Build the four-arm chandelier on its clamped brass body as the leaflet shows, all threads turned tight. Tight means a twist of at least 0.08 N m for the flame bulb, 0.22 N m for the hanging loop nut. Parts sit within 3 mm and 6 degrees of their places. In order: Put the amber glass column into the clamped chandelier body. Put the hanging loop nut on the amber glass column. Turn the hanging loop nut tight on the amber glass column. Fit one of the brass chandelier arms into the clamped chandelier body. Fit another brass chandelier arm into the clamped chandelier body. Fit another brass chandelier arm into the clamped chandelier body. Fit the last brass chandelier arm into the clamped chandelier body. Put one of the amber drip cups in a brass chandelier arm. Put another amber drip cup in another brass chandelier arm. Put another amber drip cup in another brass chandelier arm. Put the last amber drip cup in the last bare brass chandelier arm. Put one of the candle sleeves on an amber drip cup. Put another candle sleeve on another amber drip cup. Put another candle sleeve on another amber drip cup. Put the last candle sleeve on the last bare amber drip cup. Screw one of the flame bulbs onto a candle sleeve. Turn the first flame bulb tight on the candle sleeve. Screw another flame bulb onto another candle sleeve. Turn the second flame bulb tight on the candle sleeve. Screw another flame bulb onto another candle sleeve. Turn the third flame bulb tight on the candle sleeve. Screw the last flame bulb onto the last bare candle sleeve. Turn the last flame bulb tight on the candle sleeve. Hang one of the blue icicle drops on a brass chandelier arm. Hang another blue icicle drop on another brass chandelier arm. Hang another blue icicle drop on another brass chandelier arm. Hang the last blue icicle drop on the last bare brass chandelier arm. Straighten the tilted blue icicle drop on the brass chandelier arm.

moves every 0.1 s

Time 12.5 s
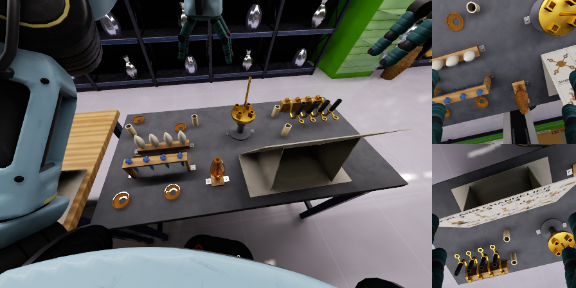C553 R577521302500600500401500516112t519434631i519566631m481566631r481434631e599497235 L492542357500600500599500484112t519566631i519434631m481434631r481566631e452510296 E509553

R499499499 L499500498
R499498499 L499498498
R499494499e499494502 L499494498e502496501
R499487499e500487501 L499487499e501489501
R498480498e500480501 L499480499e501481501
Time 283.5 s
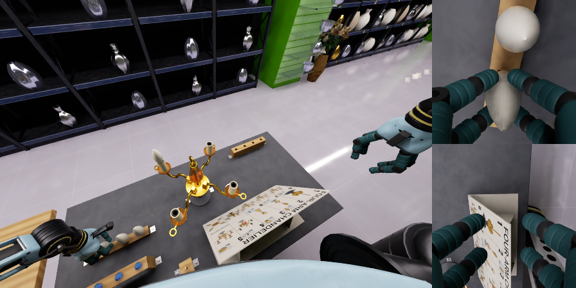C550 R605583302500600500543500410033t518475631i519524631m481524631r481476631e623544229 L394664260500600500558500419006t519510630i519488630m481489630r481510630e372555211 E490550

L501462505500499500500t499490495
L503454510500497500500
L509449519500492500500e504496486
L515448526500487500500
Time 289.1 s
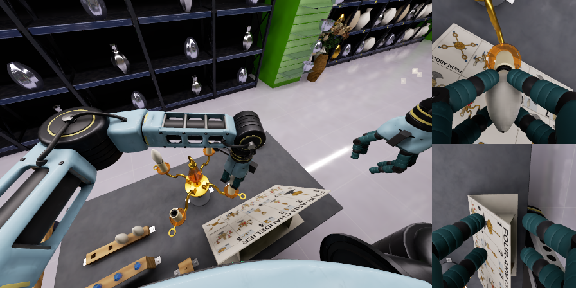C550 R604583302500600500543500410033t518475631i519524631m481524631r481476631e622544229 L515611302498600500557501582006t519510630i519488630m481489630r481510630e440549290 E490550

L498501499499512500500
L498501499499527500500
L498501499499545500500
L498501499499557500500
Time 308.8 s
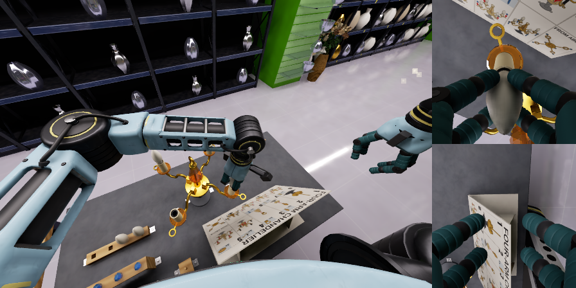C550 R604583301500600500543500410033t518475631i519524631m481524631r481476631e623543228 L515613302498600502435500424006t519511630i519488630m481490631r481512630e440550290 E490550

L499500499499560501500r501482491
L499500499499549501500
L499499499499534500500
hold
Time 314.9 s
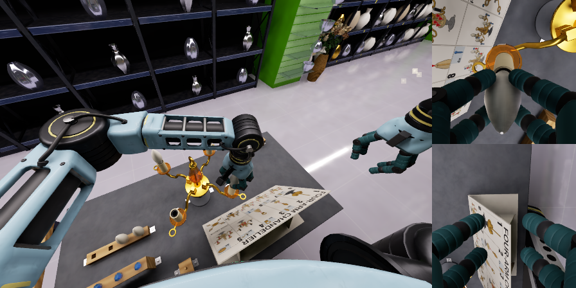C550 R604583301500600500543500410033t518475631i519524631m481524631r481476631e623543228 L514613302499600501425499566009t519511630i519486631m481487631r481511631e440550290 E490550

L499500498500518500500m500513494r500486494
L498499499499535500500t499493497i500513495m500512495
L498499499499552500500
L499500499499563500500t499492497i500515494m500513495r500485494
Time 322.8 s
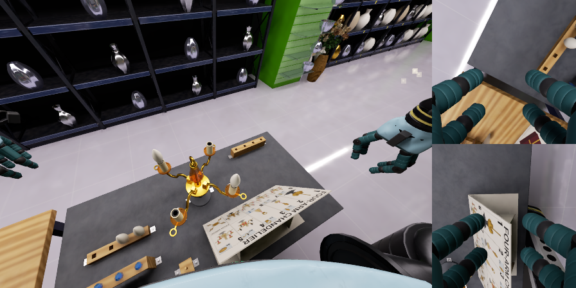C550 R605583302500600500543500410033t518475631i519524631m481524631r481476631e623544229 L364586300501600500582499443037t518527631i519474631m481474631r481526631e371549226 E490550

L499499499
hold
hold
L500500499 B500498501
B499491505
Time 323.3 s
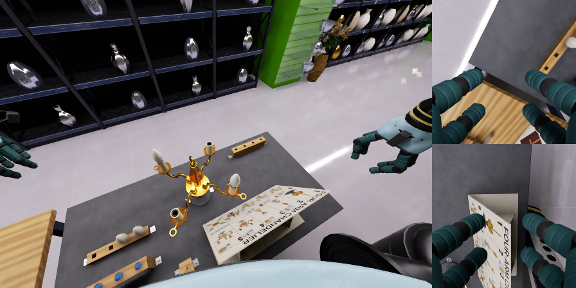C550 R605583302500600500543500410033t518475631i519524631m481524631r481476631e624544229 L364586300500600500582500443037t518527631i519474631m481474631r481526631e372549226 E490550

B497480510
B496469516
B496460520
B495453524
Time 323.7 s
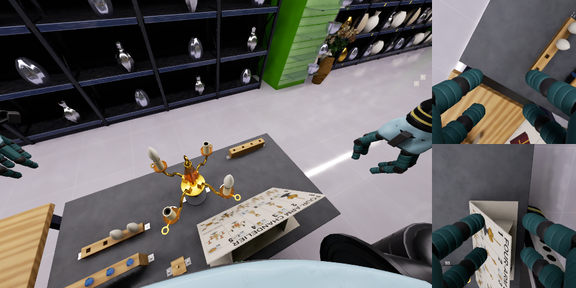C550 R606583302500600500543500410033t518475631i519524631m481524631r481476631e625544229 L365586300500600500582500443037t518527631i519474631m481474631r481526631e373549227 E490550

B494447527
B494442530
B494439532
B494438533
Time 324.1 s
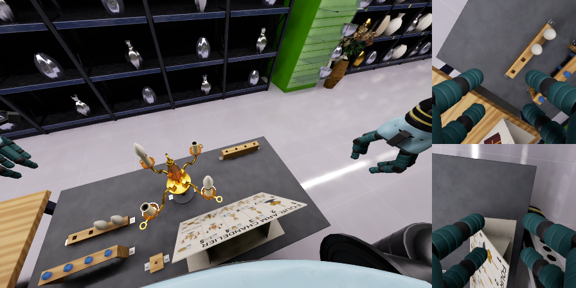C550 R605583302500600500543500410033t518475631i519524631m481524631r481476631e624544229 L364586300500600500582500443037t518527631i519474631m481474631r481526631e372549227 E490550

B494439532
B494442530
B494446527
B495453524
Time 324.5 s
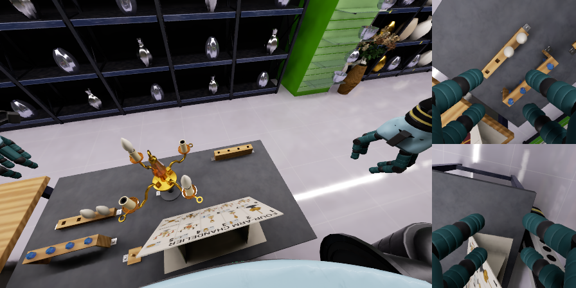C550 R604583302500600500543500410033t518475631i519524631m481524631r481476631e622544229 L363585300500600500582500443037t518527631i519474631m481474631r481526631e370549226 E490550

B496461521
B497470516
B497479511
B498490505
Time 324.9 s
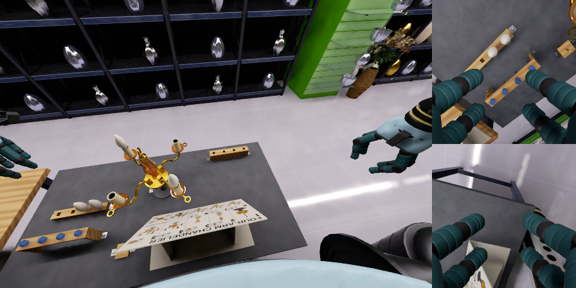C550 R604583302500600500543500410033t518475631i519524631m481524631r481476631e622544229 L363585300500600500582500443037t518527631i519474631m481474631r481526631e370549226 E490550

hold
hold
hold
hold
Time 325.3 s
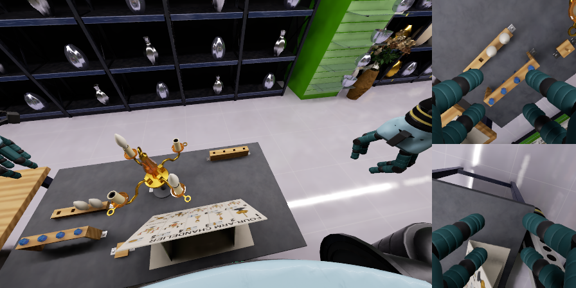C550 R605583302500600500543500410033t518475631i519524631m481524631r481476631e624544229 L364586300500600500582500443037t518527631i519474631m481474631r481526631e372549227 E490550

hold
hold
hold
hold
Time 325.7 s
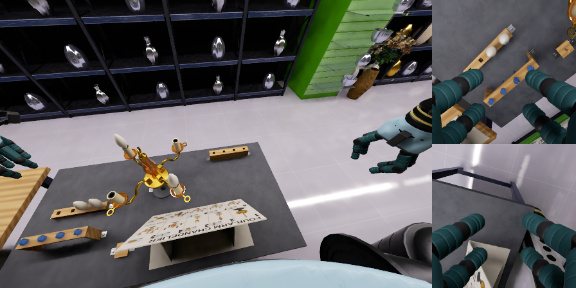C550 R605583302500600500543500410033t518475631i519524631m481524631r481476631e623544229 L364586300500600500582500443037t518527631i519474631m481474631r481526631e371549226 E490550

L499513498500491500500
L500526498500481500500
L501539498500468500500
L501544498500459500500
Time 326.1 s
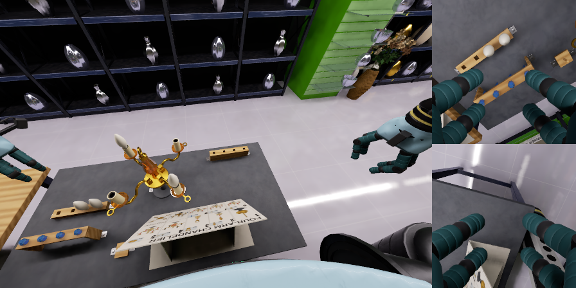C550 R605583302500600500543500410033t518475631i519524631m481524631r481476631e623544229 L364593300500600499592500460037t518527631i519474631m481474631r481526631e371550225 E490550

L500546498501452500500
L500545498501448500500
L500543498501446500500
L500541498501446500500
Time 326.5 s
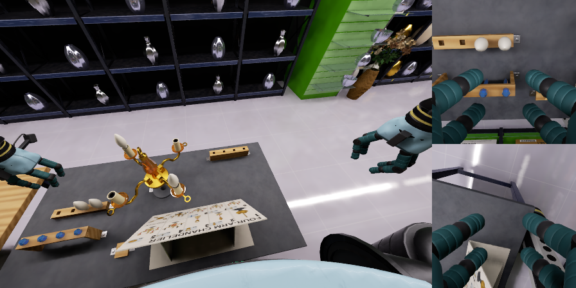C550 R605583302500600500543500410033t518475631i519524631m481524631r481476631e623544229 L364610300500600499598500522037t518527631i519474631m481474631r481526631e371552224 E490550

L500540499501446500500
L501541499500447500500
L501542499500447500500
L501543499501447500500
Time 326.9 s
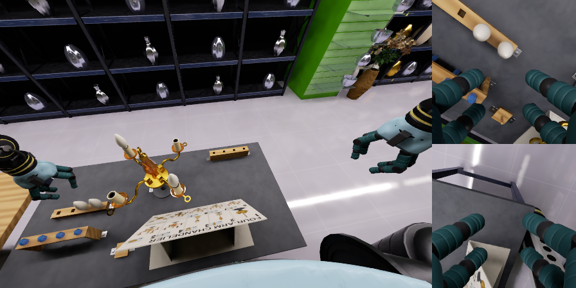C550 R605583302500600500543500410033t518475631i519524631m481524631r481476631e623544229 L364625300501600499563500577037t518527631i519474631m481474631r481526631e371555226 E490550

L501545498501450501500
L501544498501455501500
L501538498500465501500e501505511
L501530498500475500500e502504509
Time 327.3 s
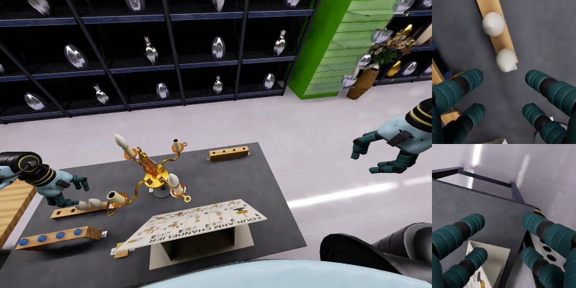C550 R605583302500600500543500410033t518475631i519524631m481524631r481476631e623544229 L364641300500600499512501599037t518527631i519474631m481474631r481526631e372558229 E490550

L500517499501486500500
hold
hold
hold
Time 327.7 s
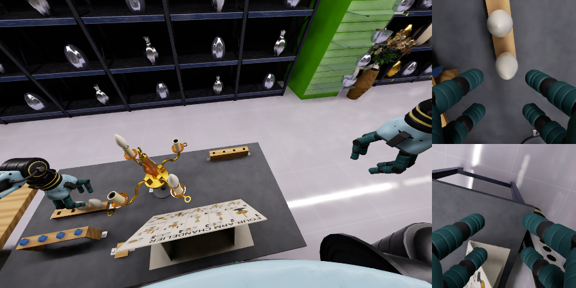C550 R605584302500600500543500410033t518475631i519524631m481524631r481476631e623544229 L364646300500600500499500600037t518527631i519474631m481474631r481526631e372559230 E490550

hold
hold
hold
L501500500
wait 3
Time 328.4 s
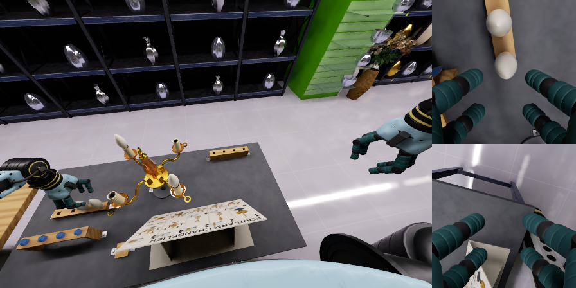C550 R605584302500600500543500410033t518475631i519524631m481524631r481476631e623544229 L364646300500600500500500600037t518527631i519474631m481474631r481526631e372559230 E490550

L501510501t500496500i500505500m500504500r500495500
L500520502
L500530502t500496500i500504500
L500533501t500497499i500506498m500505499r500494498
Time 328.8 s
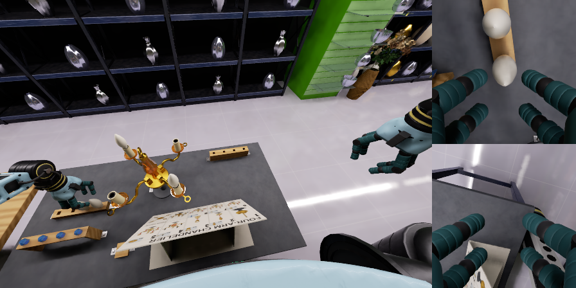C550 R605584302500600500543500410033t518475631i519524631m481524631r481476631e623544229 L364652301501600500500500600029t518523631i519478631m481477631r481522631e373561234 E490550

L500533499t501500500i500501500m500499500r500499500
L500530499500500501500t500496499i500507498m500506499r500493498
L500523499t500501501i500499501m500499501r500501501
L500517499t500500501i500498501m500500501r500502501
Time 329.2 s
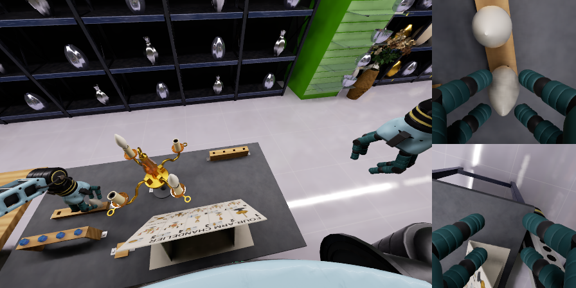C550 R605584302500600500543500410033t518475631i519524631m481524631r481476631e623544229 L364663301500600499500501600022t518520630i519482630m481480630r481518630e375566238 E490550

L500510498i500496501m500498501
hold
L500500499
Lr500501500
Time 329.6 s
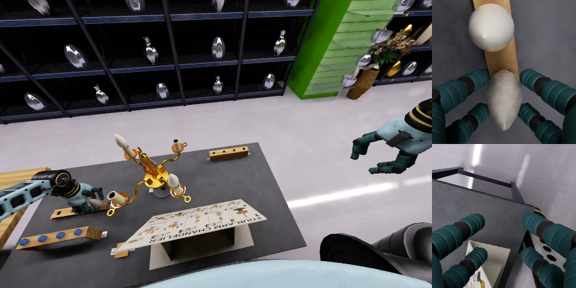C550 R605584302500600500543500410033t518475631i519524631m481524631r481476631e623544229 L364666301500600500500500600027t519521631i519479631m481479631r481521631e375567239 E490550

hold
Lt500494500i500505500m500505500r500494500
Lr500494500
Lt500494500i500505500m500505500r500494500
Lt500494500i500505500m500505500r500494500
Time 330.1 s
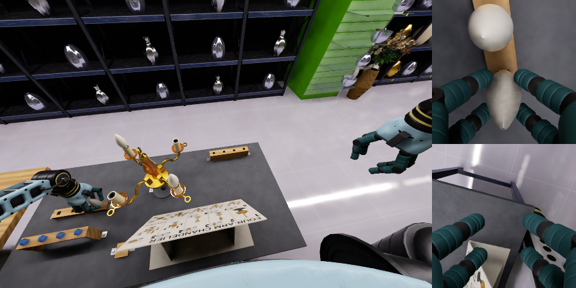C550 R605584302500600500543500410033t518475631i519524631m481524631r481476631e623544229 L364666301500600500500500600017t519516631i519483631m481483631r481516631e375567239 E490550

Lt500494500i500505500m500505500r500494500
Lt500494500i500503500m500505500r500494500
Lt500497498i500505498m500504498r500495498
Lt500493496i500513495m500512495r500488495
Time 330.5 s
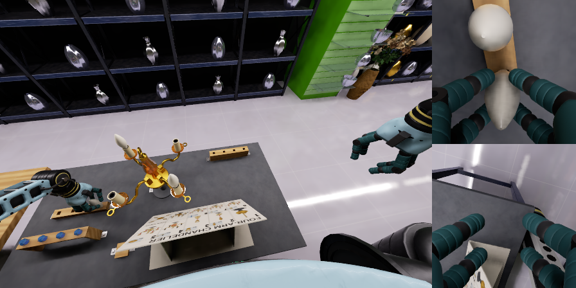C550 R605584302500600500543500410033t518475631i519524631m481524631r481476631e623544229 L364665301500600500500500600011t519512632i519484632m481485632r481513632e375567239 E490550

Lt500489494i500520491m500519491r500482491
Lt500488495i500520491m500519491r500481491
L500498499i500519491r500482491
L500487499
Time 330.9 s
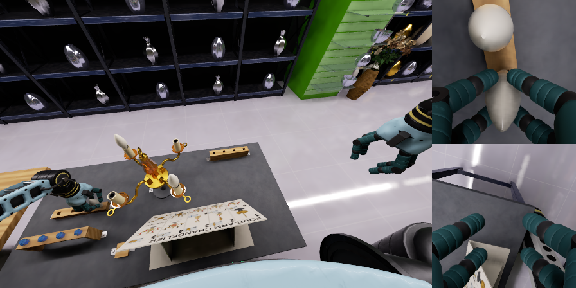C550 R605584302500600500543500410033t518475631i519524631m481524631r481476631e623544229 L364666301500600500500500600006t519510630i519487630m481489630r481510631e375567239 E490550

L501474500t499489495
L508461504
L515453509500501500500
L523447515500502500500
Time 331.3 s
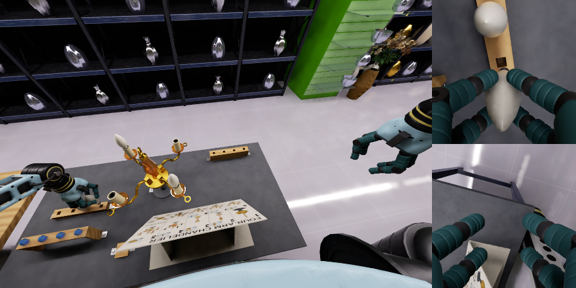C550 R605584302500600500543500410033t518475631i519524631m481524631r481476631e623544229 L366654302499600500500500600006t519510630i519487630m481489630r481510630e373562235 E490550

L528444518499502499500
L532444521499503499500
L534445522499503499500e501488513
L535446524499503500500e503488518
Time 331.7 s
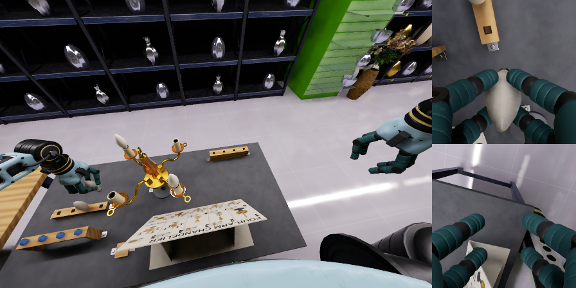C550 R605584302500600500543500410033t518475631i519524631m481524631r481476631e623544229 L377634309500600500503500600006t519510630i519487630m481489630r481510630e373558236 E490550

L536447525499503500500e505489524
L538449526499504500500e507489527
L539451527499504500500
L541453528499504500500
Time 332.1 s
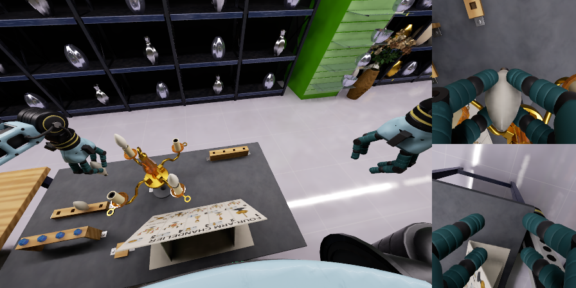C550 R605583302500600500543500410033t518475631i519524631m481524631r481476631e623544229 L390615319499600499507501600006t519510630i519487630m481489630r481510630e375553244 E490550

L543456530499504500500
L546461531500504500500
L548466532500504500500
L551473533500503500500
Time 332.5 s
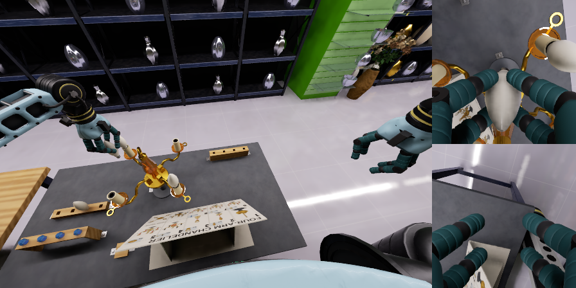C550 R605583301500600500543500410033t518475631i519524631m481524631r481476631e623543229 L406601330499600498512502599006t519510630i519487630m481489630r481510630e382550258 E490550

L554479534500503500500
L556488534500503500500
L558495533
L559503530501502500500
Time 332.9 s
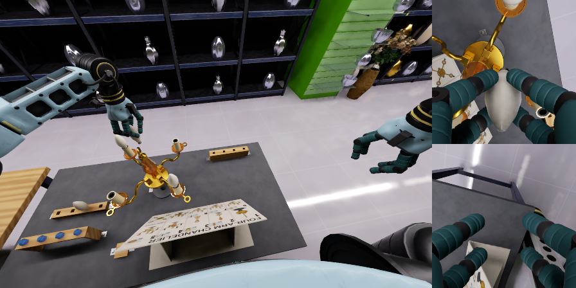C550 R605583301500600500543500410033t518475631i519524631m481524631r481476631e623543228 L426595342499600497516503599006t519510630i519487630m481489630r481510630e396547274 E490550

L560508528
L559511525
L557512523
L547510517
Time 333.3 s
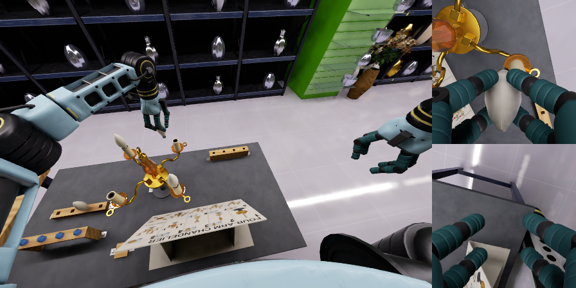C550 R605583301500600500543500410033t518475631i519524631m481524631r481476631e623543228 L447599352498600497517503599006t519510630i519487630m481489630r481510630e414548285 E490550

L535508512
L519505505
L507502501
hold
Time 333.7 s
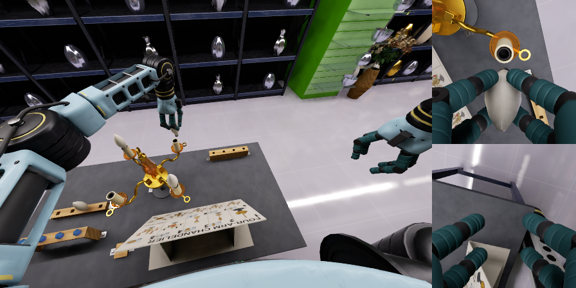C550 R604583301500600500543500410033t518475631i519524631m481524631r481476631e622543228 L457601355498600498517503599006t519510630i519487630m481489630r481510630e423549288 E490550

Lt499490496i501519491m501516493r501483492
Li501519491m501516493r501483492
Li501519491m501516493r501483492
Li501519491m501516493r501483492
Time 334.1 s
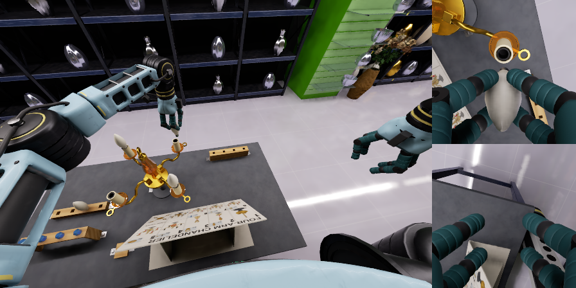C550 R605583301500600500543500410033t518475631i519524631m481524631r481476631e623543228 L457601356498600498517502599006t519510630i519487630m481489630r481510630e423549288 E490550

Li501519491m501516493r501483492
L497499498i501519491m501516493r501483492
Li501519491m501516493r501483492
Li501519491m501516493r501483492
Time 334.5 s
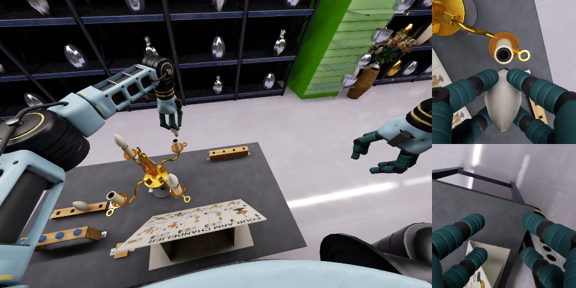C550 R605583301500600500543500410033t518475631i519524631m481524631r481476631e623543228 L457601355499600498517502599006t519510630i519488630m481489630r481510630e423549288 E490550

Li501519491m501516492r501483492
Lt498490496i501519491m501516492r501483492
Li501519491m501516492r501483492
L496503499i501519491m501516493r501483492
L490510500499500500500i501518491m502516493r502483492
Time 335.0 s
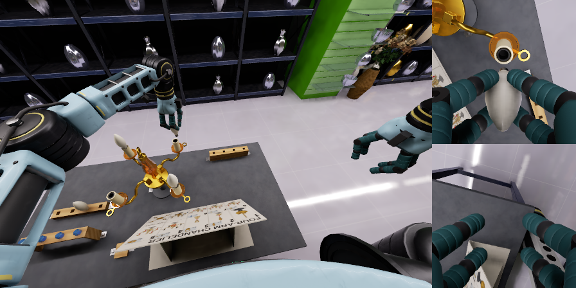C550 R605583301500600500543500410033t518475631i519524631m481524631r481476631e623543228 L456601356498600498517502599006t519510630i519488630m481489630r481510630e423549288 E490550

L487515500498500500500t499491496i502516493m502513494r502486493
L490517499t499493497i502513494m502511495r502489495
L495516499i502513494m502511495r502489495
L498514498i502513494m502511495r502488495
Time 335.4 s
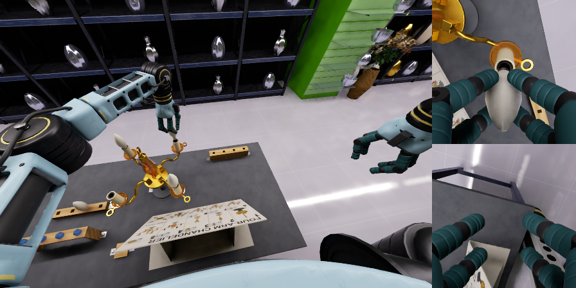C550 R605583301500600500543500410033t518475631i519524631m481524631r481476631e623543228 L453607356498600496517504598007t519510631i519488630m481489630r481510630e423552288 E490550

L499512498i502513494m502511495r502488494
L499510498i502513494m502511495r502488495
L499507498i502513494m502511495r502488495
Li502513494m502511495r502488495
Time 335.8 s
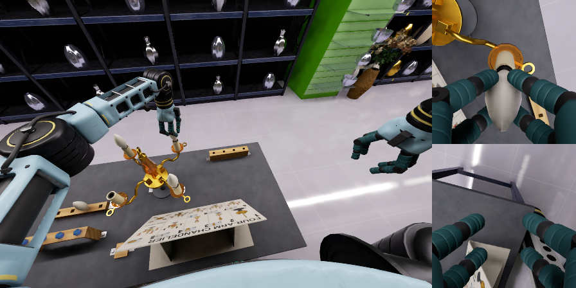C550 R605583301500600500543500410033t518475631i519524631m481524631r481476631e623543228 L453611356498600496517504598007t519510630i519488630m481489630r481510630e423554288 E490550

Lt499492497i502514494m502512495r502487494
L499501498t499491496i502516493m502514494r502485493
Lt499489496i502517492m502515493r502484492
Lt499489495i502518491m502516492r502483491
L499501498500507499500i502518491m502516492r502483491
L499501498500519499500i502518492m502516493r502483492
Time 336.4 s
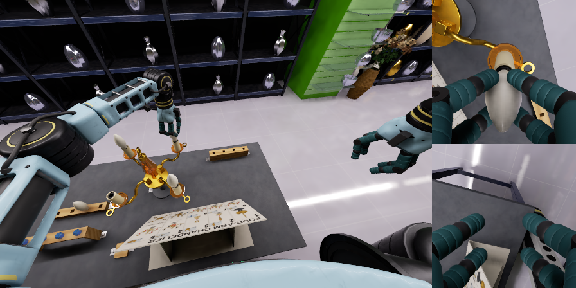C550 R604583301500600500543500410033t518475631i519524631m481524631r481476631e623543228 L453611356499600497522504598006t519510630i519488630m481489630r481510630e422554288 E490550

L499501498499535499500i502518491m502516493r502483492
L499501498499550499500i502518491m502516493r502483492
L499501498499559499500i502518491m502516493r502483492
L499500498499564499500i502518492m502516493r502483492
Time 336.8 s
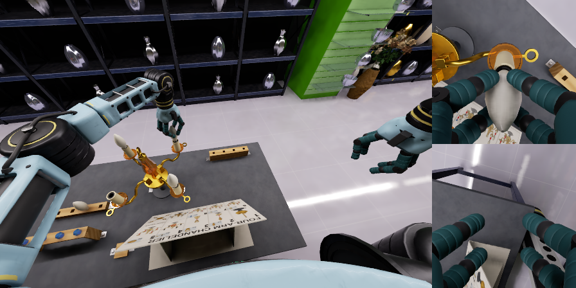C550 R604583301500600500543500410033t518475631i519524631m481524631r481476631e623543228 L453611356497600497573504568006t519510630i519488630m481489630r481510630e423554288 E490550

L499500498499565498500i502518492m502516493r502483492
L499500498499566498500i502518491m502516493r502483492
L499500498500565498500i502518491m502516492r502483492
L499500498500565499500i502518491m502516492r502483492
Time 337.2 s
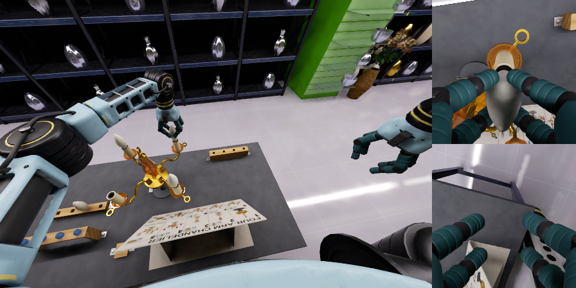C550 R604583301500600500543500410033t518475631i519524631m481524631r481476631e623543228 L453611356497600498600503493006t519510630i519488630m481489630r481510630e422553288 E490550

L499500498499565499500i502518491m502516492r502483492
L498500498499565499500i502518491m502516493r502483492
L499500498499565498500i502518491m502516493r502483492
L499500498499565498500i502518491m502516493r502483492
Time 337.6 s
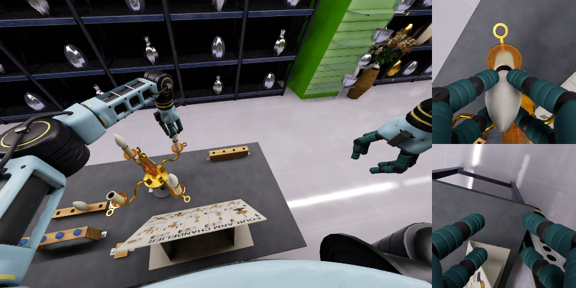C550 R605583301500600500543500410033t518475631i519524631m481524631r481476631e623543228 L453611356497600499564501423006t519510630i519488630m481489630r481510630e421553287 E490550

L498500498499564498500i502518491m502516492r502483492
L498500498499564499500i502518491m502516492r502483492
L499500498499559499500i502518491m502516492r502483492
L499500499499549499500i502518491m502516493r502483492
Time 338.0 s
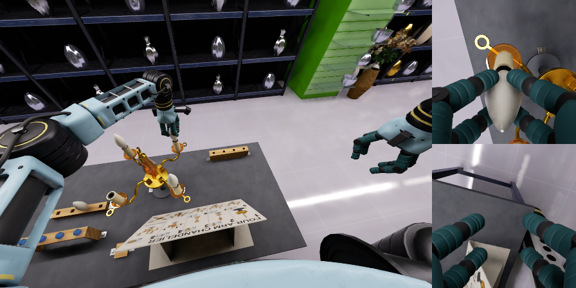C550 R605583301500600500543500410033t518475631i519524631m481524631r481476631e623543228 L453611356498600500493499400006t519510630i519488630m481489630r481510630e420553287 E490550

L499500499500534499500i502518491m502516493r502483492
Li502518491m502516493r502483492
Li502518491m502516492r502483492
L499500498500501500500i502518491m502516492r502483492
